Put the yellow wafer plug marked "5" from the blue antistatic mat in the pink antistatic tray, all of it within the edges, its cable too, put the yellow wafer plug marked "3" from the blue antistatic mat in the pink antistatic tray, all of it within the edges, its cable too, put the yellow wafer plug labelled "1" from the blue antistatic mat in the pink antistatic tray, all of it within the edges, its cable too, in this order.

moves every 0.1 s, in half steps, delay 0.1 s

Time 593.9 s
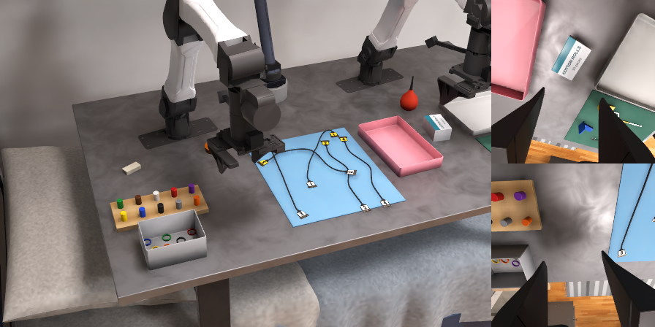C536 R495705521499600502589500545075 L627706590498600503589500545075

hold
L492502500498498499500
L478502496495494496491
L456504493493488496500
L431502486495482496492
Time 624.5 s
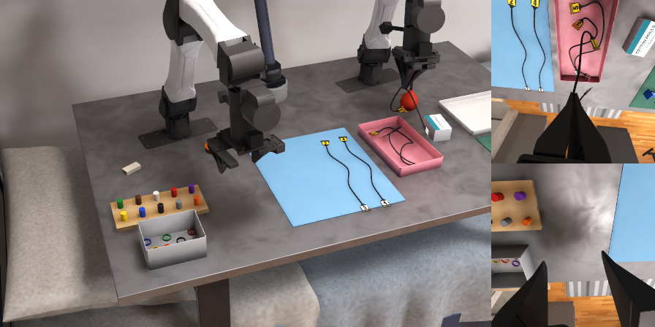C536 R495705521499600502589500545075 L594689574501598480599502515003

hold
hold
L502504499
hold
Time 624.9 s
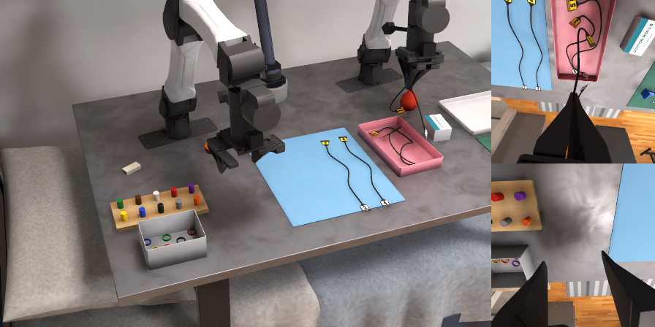C536 R495705521499600502589500545075 L595689574501598480599502515003

hold
hold
hold
hold
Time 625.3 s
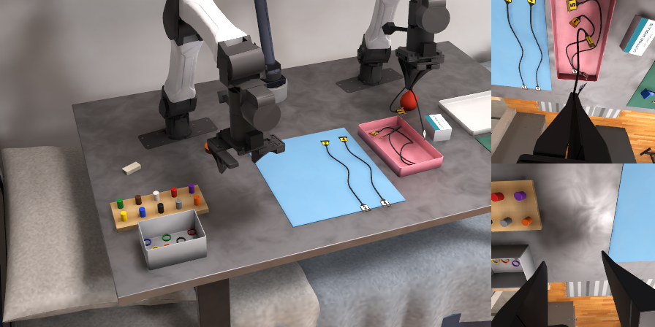C536 R495705521499600502589500545075 L595689574501598480599502516003

L502514501504500501500
L501526502510500501500
L501548502516500501500
L501564502522498502500
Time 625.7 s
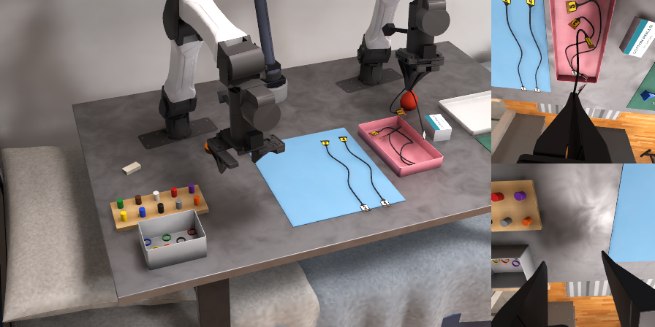C536 R495705521499600502589500545075 L595692574501599484599501516003

L500570506522492502500
L497564510518484501500
L495554515512474501500
L495548515508464502500
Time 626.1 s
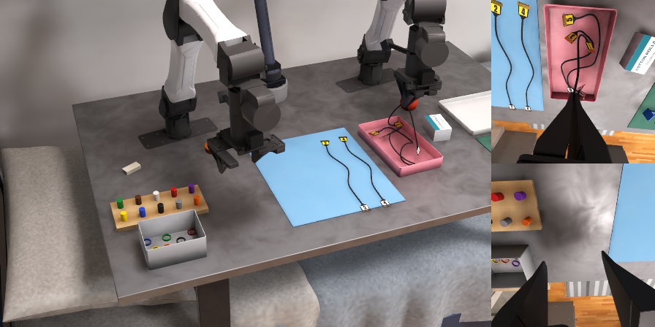C536 R495705521499600502589500545075 L594703575500600496598500522003

L497544516504460501500
L500538515502458501500
L499532512502458501500
L498526506500458500500
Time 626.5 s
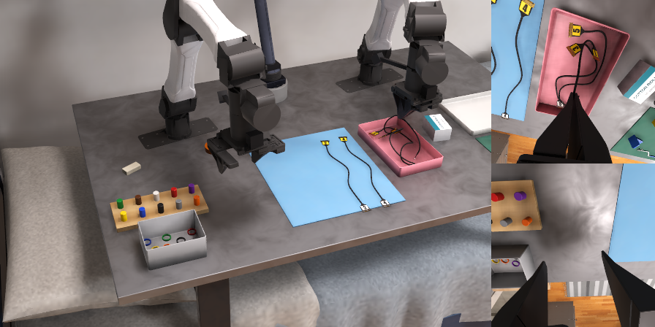C536 R495705521499600502589500545075 L594712578500600500589500546003

L499524504500458500500
L499524502500458500500
L499526502500458500500
L500526500498458499500
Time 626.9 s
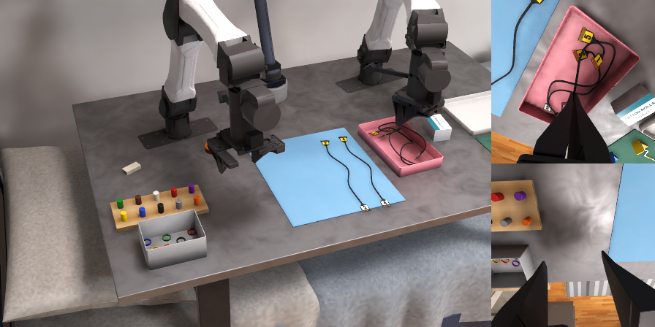C536 R495705521499600502589500545075 L593717579500600501573499569003

L500524500498458499500
L502522499498458499500
L502522499500458500500
L503524497500458500500
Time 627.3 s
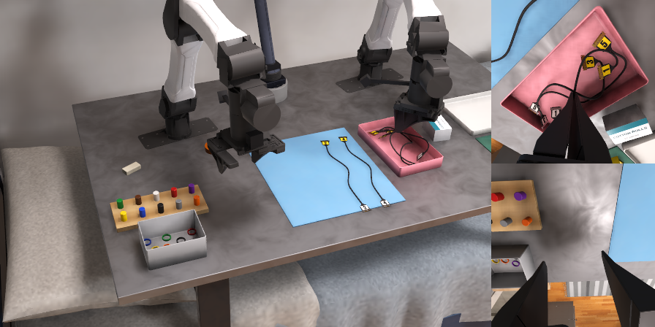C536 R495705521499600502589500545075 L593722578500600500551500586003

L503524497498458499500
L504524495498460499506
L505518497500468500500
L505512497500480500520
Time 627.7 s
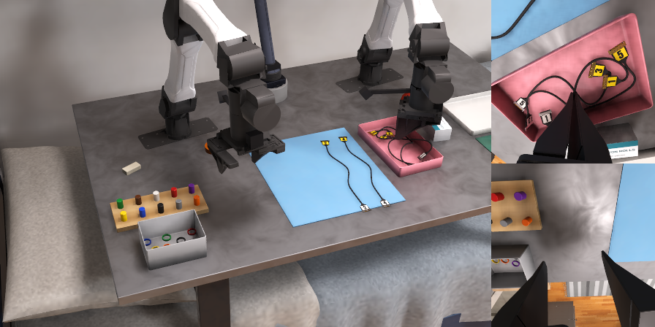C536 R495705521499600502589500545075 L594727578500600500527500596007

L503506497498496499500
L501504498500510500509
L502502501500516500500
L502502499500514500500
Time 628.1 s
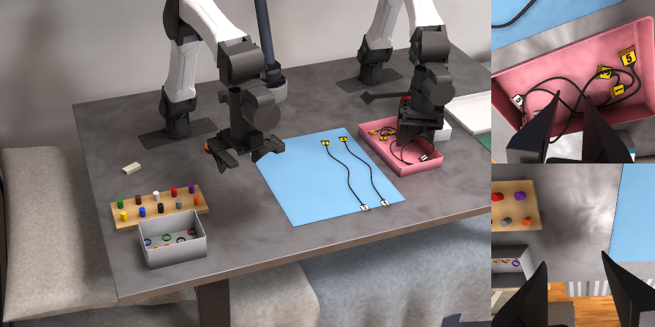C536 R495705521499600502589500545075 L594728577500600500527500596036

hold
hold
hold
L503496497500504500497
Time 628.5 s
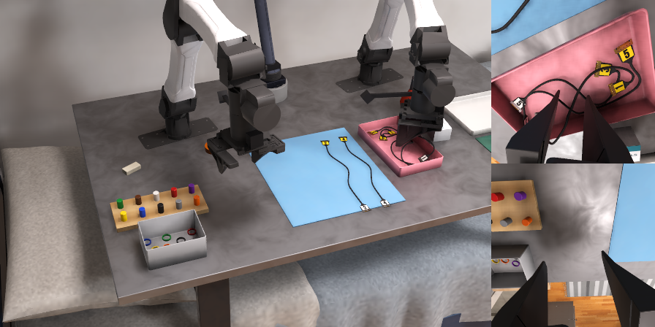C536 R495705521499600502589500545075 L594728578500600500531500595036

L505490497500506500491
L506482495500508500500
L510480495500508500497
L512478495500506500500
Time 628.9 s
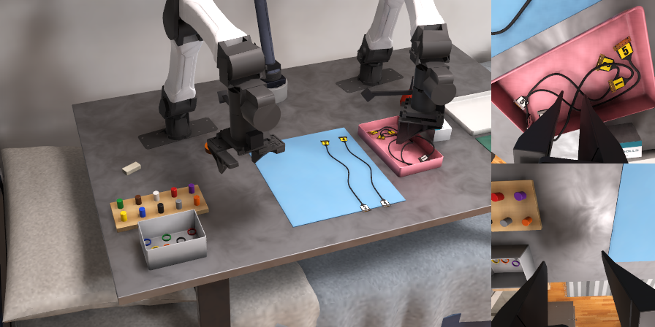C536 R495705521499600502589500545075 L595726577500600500534500594024

L511482497500506500500
hold
hold
L502500499
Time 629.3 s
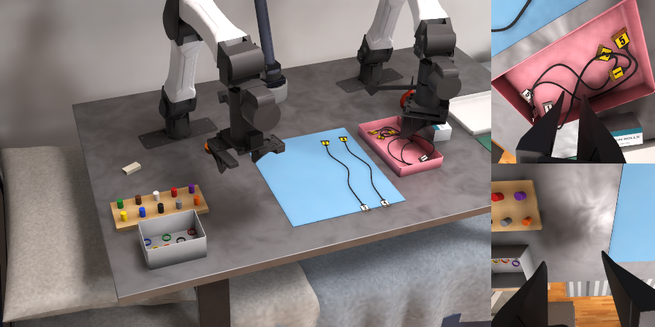C536 R495705521499600502589500545075 L596723577500600500537500593024

hold
hold
L504508499502500501489
L507514498502500501482
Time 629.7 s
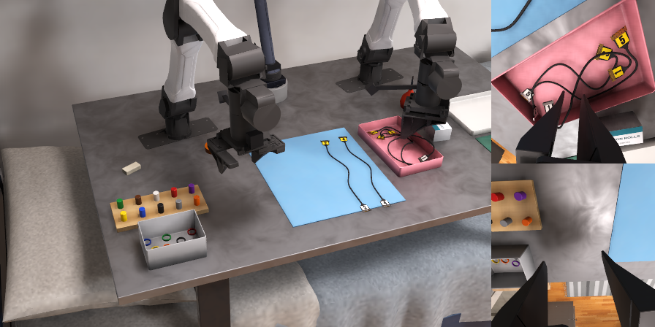C536 R495705521499600502589500545075 L596723576500600500537500593024

L507512496
hold
hold
hold
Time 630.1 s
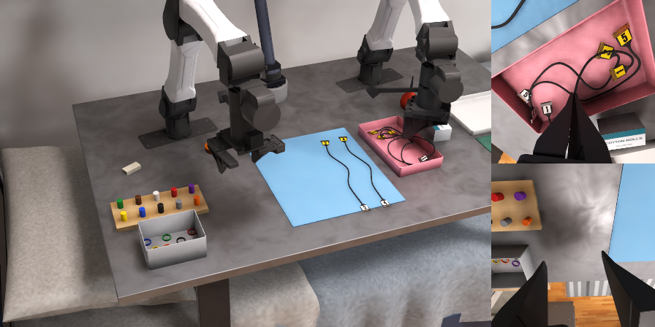C536 R495705521499600502589500545075 L597724576500600500537500593003

hold
L495504496500502500500
L487506494500506500500
L475506493500512500500
L462508489498518499500
L458514488498524499500
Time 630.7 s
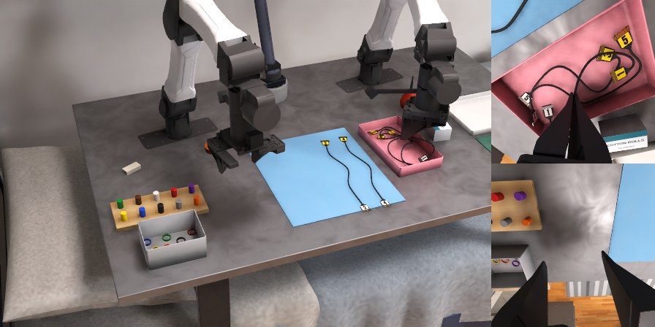C536 R495705521499600502589500545075 L594725576500600501541499591003

L462520489500528500500
L473520494500526500500
L480516496500520500500
L490508497498512499500
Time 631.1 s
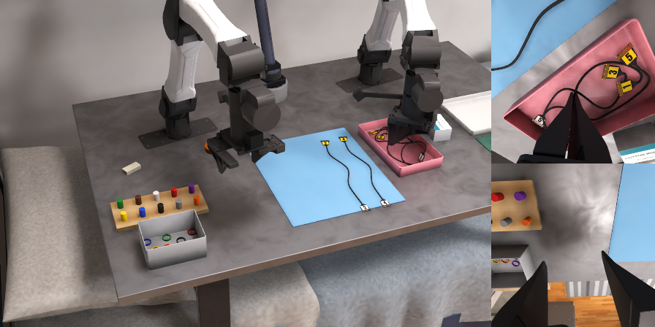C536 R495705521499600502589500545075 L588728574500600500556500583003

L496506499500506500500
hold
hold
hold
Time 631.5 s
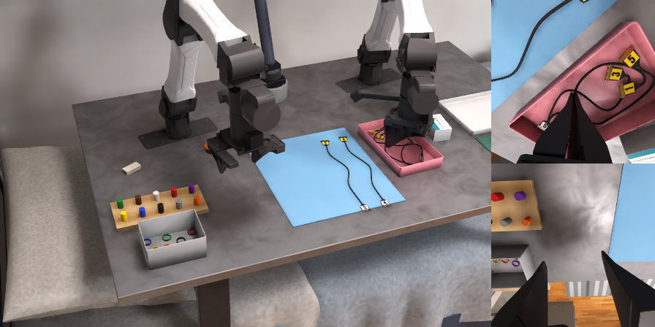C536 R495705521499600502589500545075 L587729574500600500558500581003

hold
hold
hold
hold
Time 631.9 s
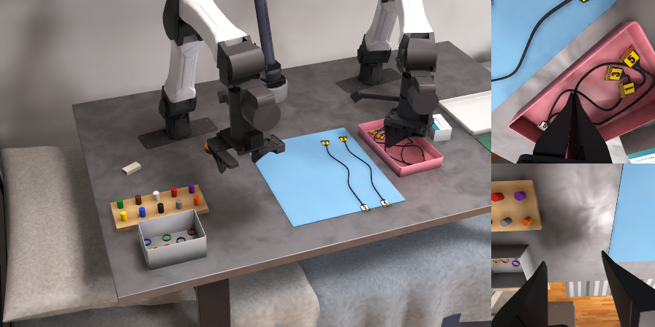C536 R495705521499600502589500545075 L587729574500600500558500581003

hold
hold
hold
hold
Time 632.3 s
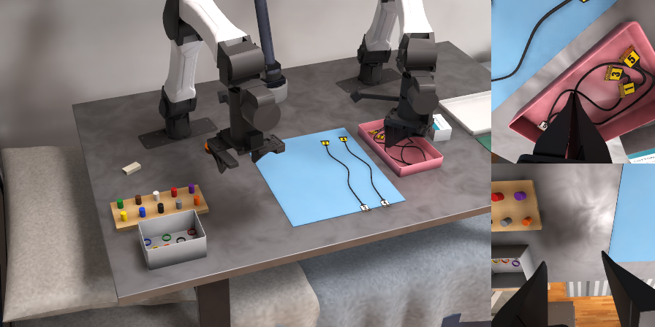C536 R495705521499600502589500545075 L587729574500600500558500581003

L498502499500502500506
hold
L498504499500500500509
hold
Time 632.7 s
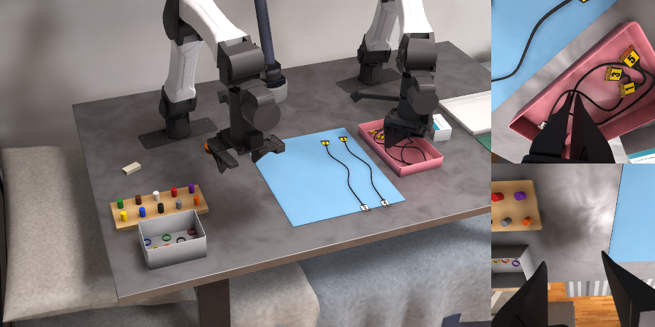C536 R495705521499600502589500545075 L587729574500600500559500581016

L498504499502502501505
hold
hold
L498500499500500500500
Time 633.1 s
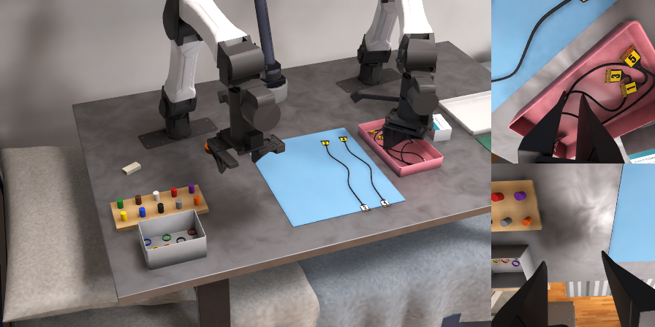C536 R495705521499600502589500545075 L587729574500600500559500581021

hold
hold
hold
hold
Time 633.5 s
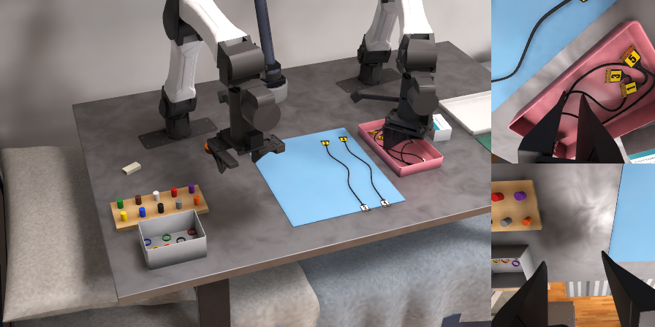C536 R495705521499600502589500545075 L587729574498600499557502582021

hold
L500488500
L502472501
L499448502500504500500
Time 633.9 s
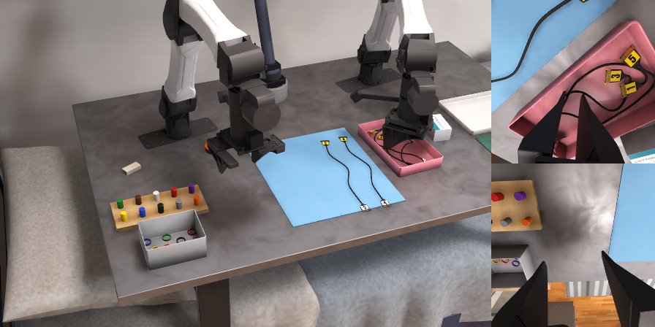C536 R495705521499600502589500545075 L587728574500600501558500581021

L500424506498508499500
L502404515496514501500
L500396527494522500500
L498400537494528500500
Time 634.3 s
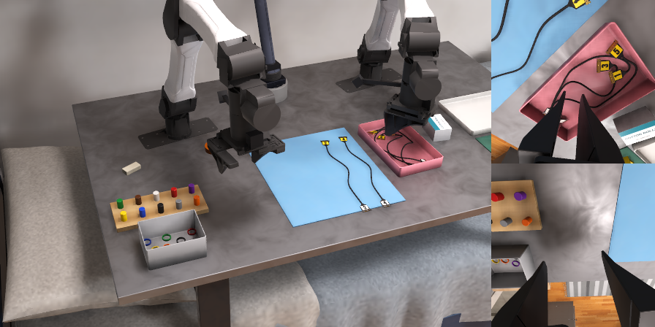C536 R495705521499600502589500545075 L587715576500600500564500577021

L499408539496528501500
L497430532496524499500
L496452522498516499500
L496472513498510499500
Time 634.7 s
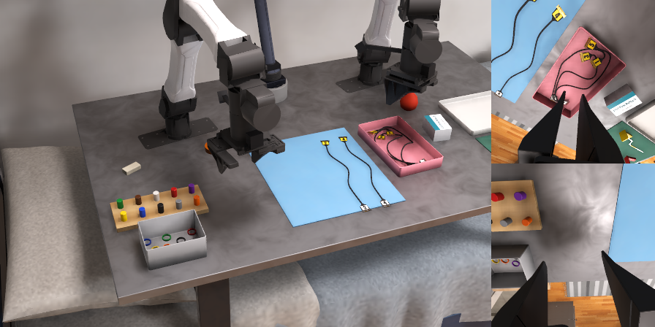C536 R495705521499600502589500545075 L587700582500600497575502566021

hold
hold
hold
hold
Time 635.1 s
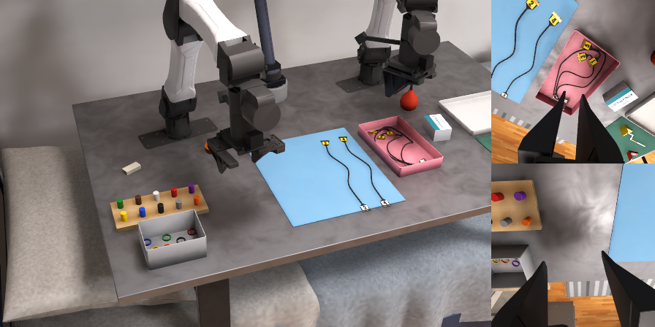C536 R495705521499600502589500545075 L587698583500600497577502564021

hold
hold
hold
hold
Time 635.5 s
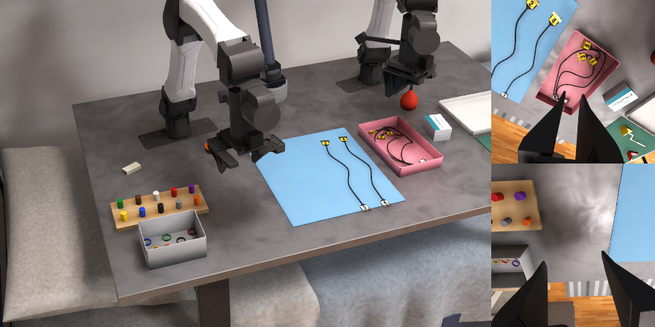C536 R495705521499600502589500545075 L587698583500600497577502564021

hold
hold
hold
hold
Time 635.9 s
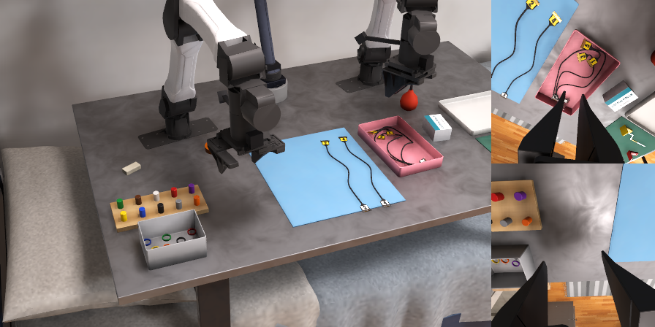C536 R495705521499600502589500545075 L587698583500600497577502564021

done
